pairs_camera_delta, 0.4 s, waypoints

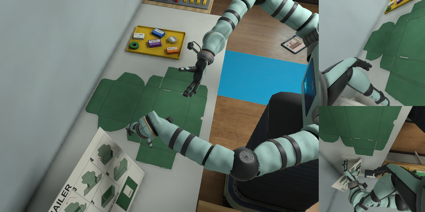R 89 -87 976, -76 42 -50, 23 88 41, 81, tips 13 -10 103, 18 89 104, 3 90 105. L -71 125 1015, 9 66 75, 75 45 -48, 81, tips 13 10 103, 18 -89 104, 3 -90 105. Base. Camera 1812, 1 -60 -80

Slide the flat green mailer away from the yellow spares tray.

R: position x=-109 y=-122 z=+105 rotation rx=-44.0 ry=+48.9 rz=+25.1 thumb thumb_x=+0 thumb_y=+0 thumb_z=+0 index index_x=+0 index_y=+0 index_z=+0 middle middle_x=+0 middle_y=+0 middle_z=+0 | L: position x=-1 y=-1 z=+0 thumb thumb_x=+0 thumb_y=+0 thumb_z=+0 | base forward=+0 left=+0 turn_left=+0.0
